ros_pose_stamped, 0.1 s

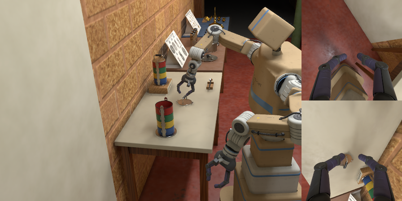R 459 -384 891, 31 -24 -92, 94 -10 34, 34, tips 0 -26 146, 0 25 146. L 385 437 860, 43 3 -90, 64 -71 28, 25, tips 0 21 145, 0 -20 146. Base. Camera 527 1396 1722, 8 -89 -44, -100 -4 -9
right_pose: {position: {x: 0.4592, y: -0.3841, z: 0.8909}, orientation: {x: 0.741, y: 0.641, z: 0.037, w: 0.197}}
right_gripper: {position: 0.0340}
right_thumb: {thumb_x: 0.0000, thumb_y: -0.0257, thumb_z: 0.1462}
right_index: {index_x: 0.0000, index_y: 0.0249, index_z: 0.1464}
left_pose: {position: {x: 0.3853, y: 0.4365, z: 0.8602}, orientation: {x: 0.902, y: 0.373, z: 0.208, w: 0.067}}
left_gripper: {position: 0.0250}
left_thumb: {thumb_x: 0.0000, thumb_y: 0.0215, thumb_z: 0.1454}
left_index: {index_x: 0.0000, index_y: -0.0201, index_z: 0.1463}
base: {forward: 0.0000, left: 0.0000, turn_left: 0.000}

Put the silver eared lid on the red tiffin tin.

right_pose: {position: {x: 0.4517, y: -0.4360, z: 0.8745}, orientation: {x: 0.770, y: 0.604, z: 0.027, w: 0.204}}
right_gripper: {position: 0.0337}
right_thumb: {thumb_x: 0.0000, thumb_y: -0.0251, thumb_z: 0.1462}
right_index: {index_x: 0.0000, index_y: 0.0251, index_z: 0.1472}
left_pose: {position: {x: 0.3853, y: 0.4364, z: 0.8605}, orientation: {x: 0.902, y: 0.373, z: 0.208, w: 0.067}}
left_gripper: {position: 0.0254}
left_thumb: {thumb_x: 0.0000, thumb_y: 0.0222, thumb_z: 0.1451}
left_index: {index_x: 0.0000, index_y: -0.0204, index_z: 0.1464}
